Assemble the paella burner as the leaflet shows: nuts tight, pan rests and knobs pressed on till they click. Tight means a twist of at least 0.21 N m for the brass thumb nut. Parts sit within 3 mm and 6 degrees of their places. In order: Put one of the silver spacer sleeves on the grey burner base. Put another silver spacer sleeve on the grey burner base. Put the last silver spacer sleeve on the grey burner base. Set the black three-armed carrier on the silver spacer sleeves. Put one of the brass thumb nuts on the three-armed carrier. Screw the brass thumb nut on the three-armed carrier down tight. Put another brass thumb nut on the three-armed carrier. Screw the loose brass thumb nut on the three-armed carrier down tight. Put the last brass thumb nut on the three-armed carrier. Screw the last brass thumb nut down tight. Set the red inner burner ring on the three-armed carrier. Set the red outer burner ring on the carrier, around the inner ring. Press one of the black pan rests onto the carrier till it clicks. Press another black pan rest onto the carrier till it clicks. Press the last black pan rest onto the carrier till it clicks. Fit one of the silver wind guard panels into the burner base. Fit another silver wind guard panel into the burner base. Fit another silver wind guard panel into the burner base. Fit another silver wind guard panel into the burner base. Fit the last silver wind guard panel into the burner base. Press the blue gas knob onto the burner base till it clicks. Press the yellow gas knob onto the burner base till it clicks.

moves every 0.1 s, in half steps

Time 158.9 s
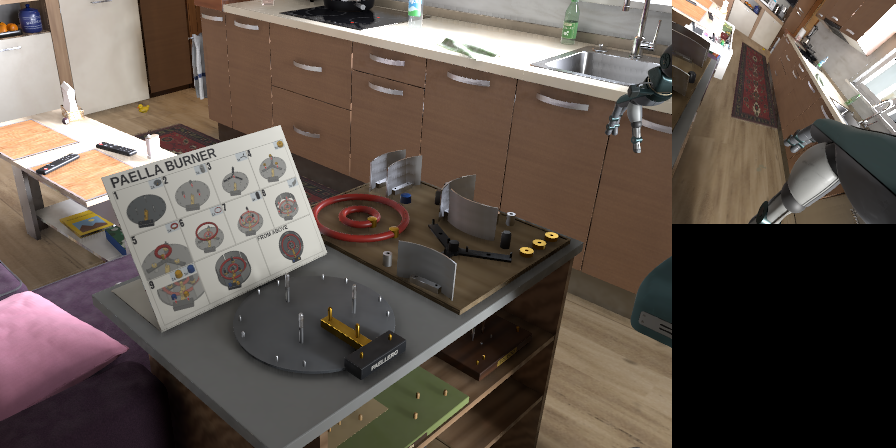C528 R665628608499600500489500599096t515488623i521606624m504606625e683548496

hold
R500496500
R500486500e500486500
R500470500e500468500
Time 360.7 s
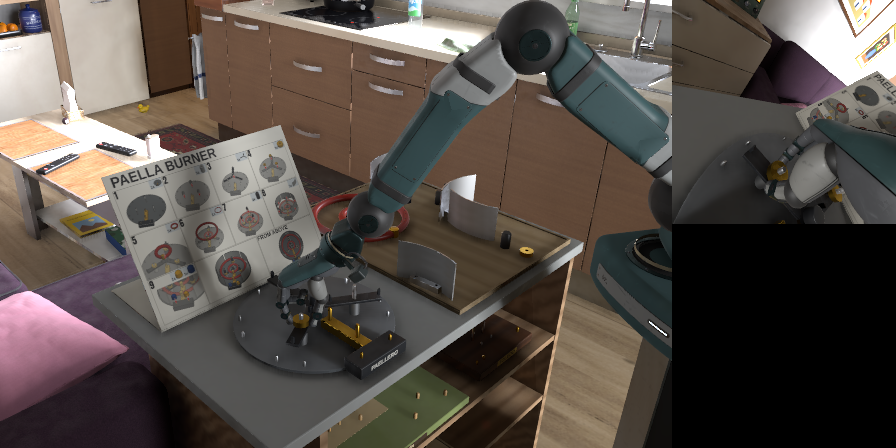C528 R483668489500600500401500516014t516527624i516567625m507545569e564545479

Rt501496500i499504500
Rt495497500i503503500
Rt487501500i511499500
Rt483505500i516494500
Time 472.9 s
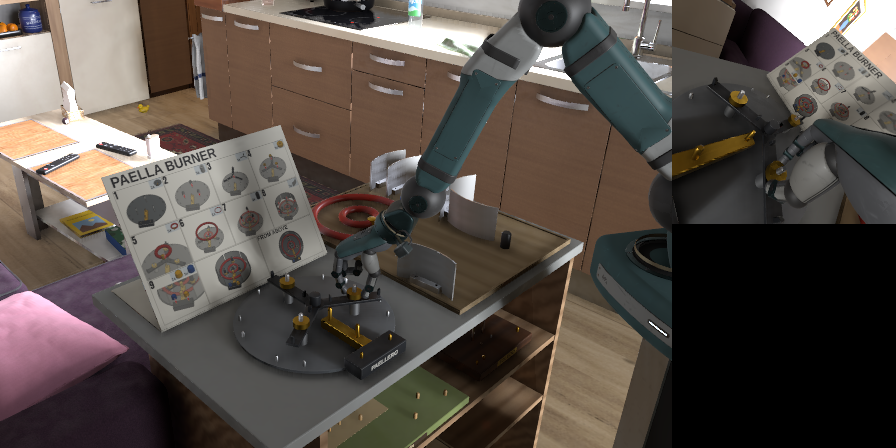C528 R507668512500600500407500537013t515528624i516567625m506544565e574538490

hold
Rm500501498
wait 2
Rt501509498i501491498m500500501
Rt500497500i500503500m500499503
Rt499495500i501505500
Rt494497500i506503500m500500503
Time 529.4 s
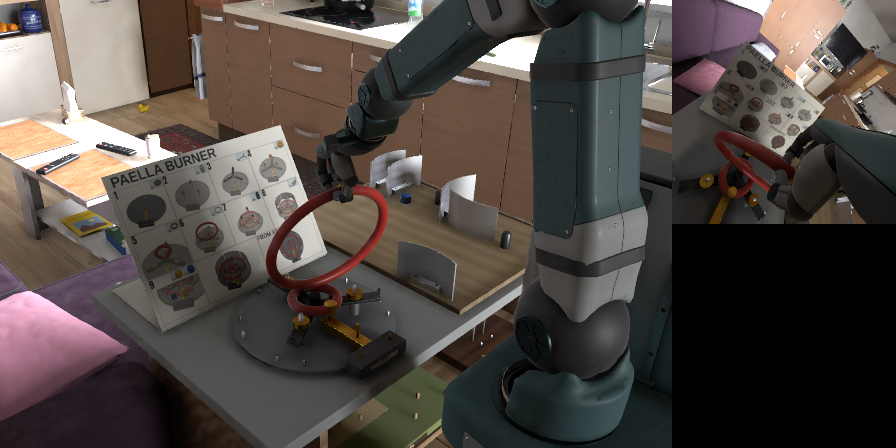C528 R497612495500600500452500588003t518534606i518559608m506545562e551516404

R475484520501494498500
R470492522501494498500
R468496522503494500500
R468496522503494500500
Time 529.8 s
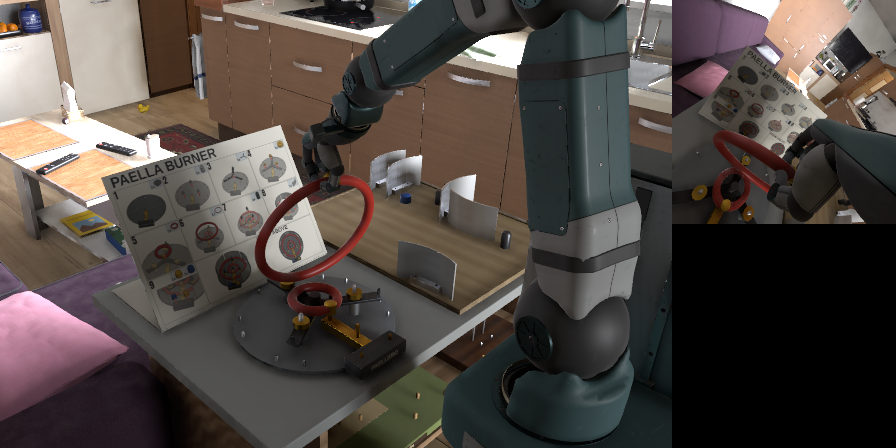C528 R491610499501600501448500586003t518534606i518559608m506545562e548517408

R469498521501494498500
R469500521501494498500
R469500524503494500500
R470498522
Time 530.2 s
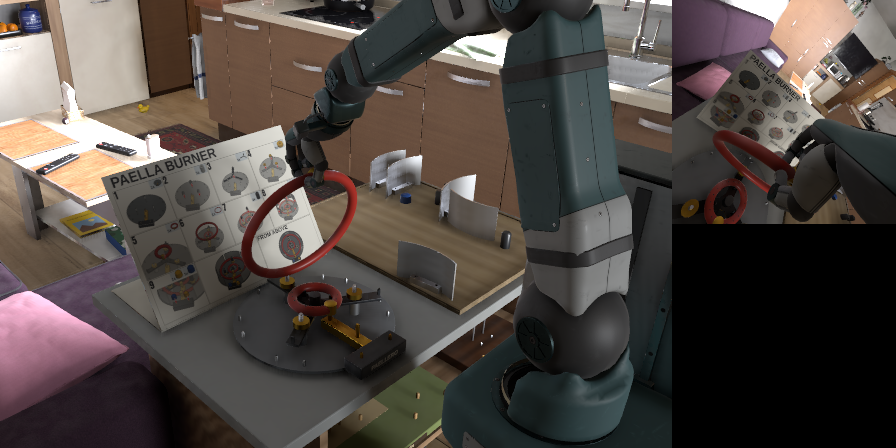C528 R485611504503600502444500583003t518534606i518559608m506545562e544519414

R476498516502498501500
R484498510502498501500
R493498505
hold
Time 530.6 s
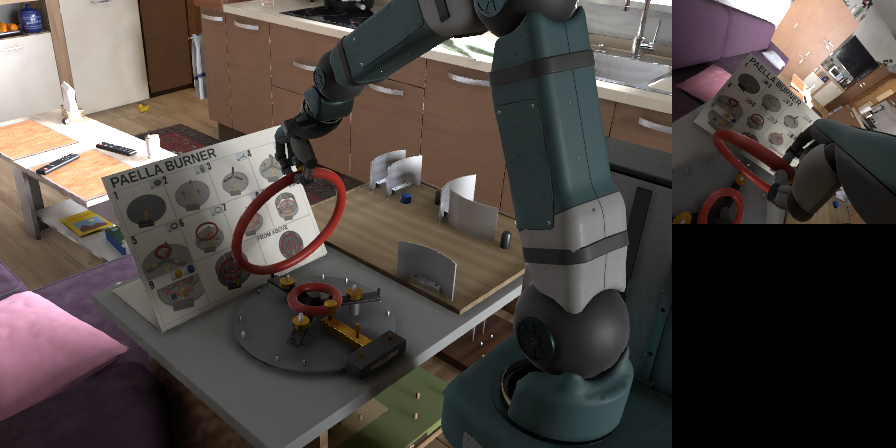C528 R481611507503600502443500582003t518534606i518559608m506545562e542520417

R500496500
hold
R499498502t501517493i506478480
R497498510
R493500520501500498500
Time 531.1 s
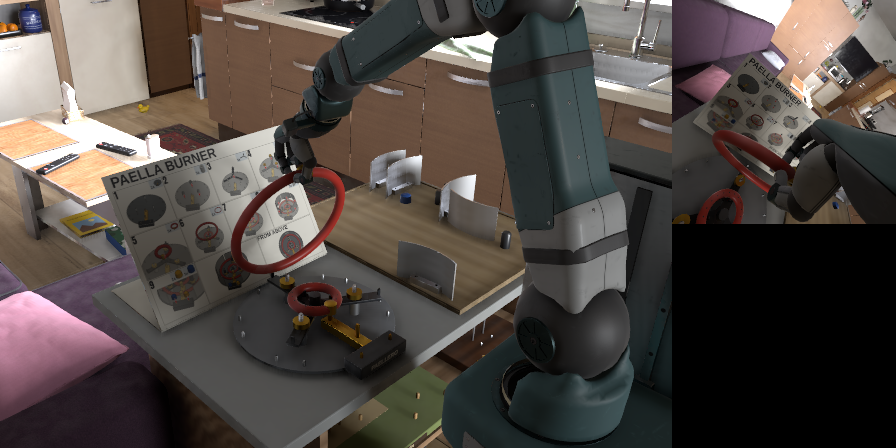C528 R481611508502600502443500582003t518534606i518559608m506545562e541520417

R491504529
R488506532501498498500
R488508532501498498500
R489514528
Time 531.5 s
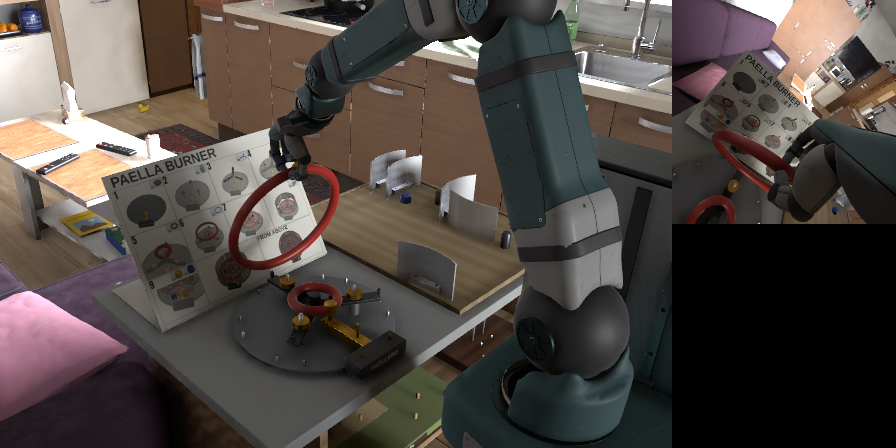C528 R478612514504600502443501582003t518534606i518559608m506545562e538523423

R493522518503498500500
R498528509
R500526503501498498500
R503522500
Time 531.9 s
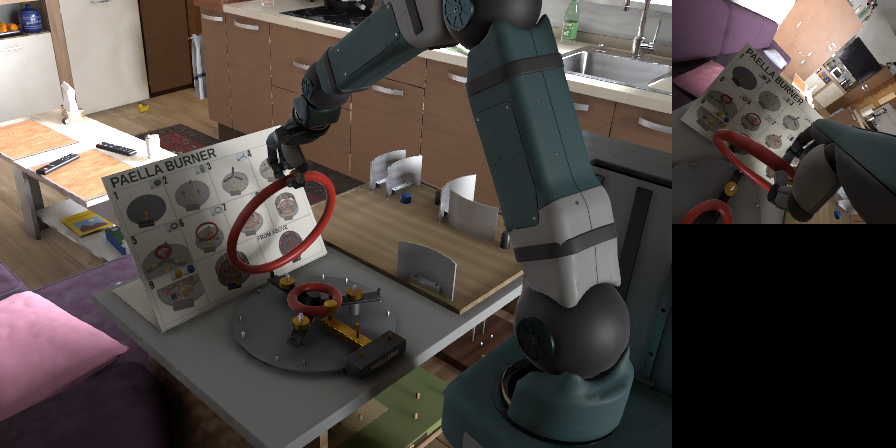C528 R477617517504600503442500581003t518534606i518558608m506545562e536525426

R508518491
R517510480
R526508470502502501500
R531512464
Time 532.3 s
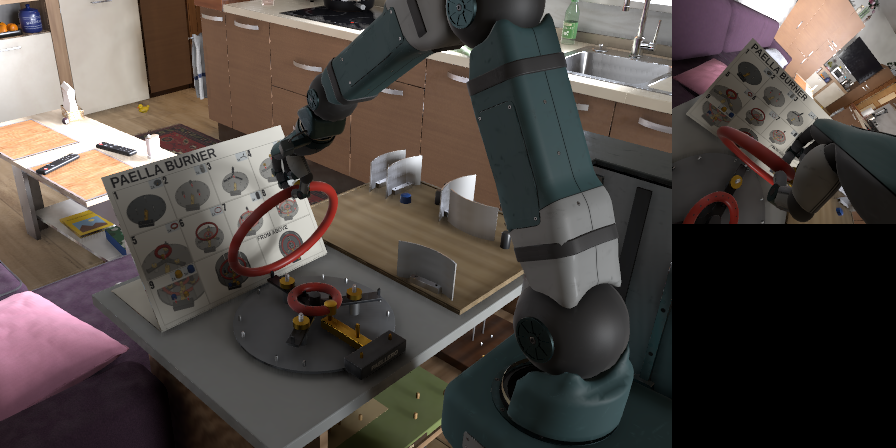C528 R480621513505600503442500581004t518533608i518558608m506545562e537524425

R533518462500502500500
R534520461498502499500t501519490
R534524461
R533526462498502499500
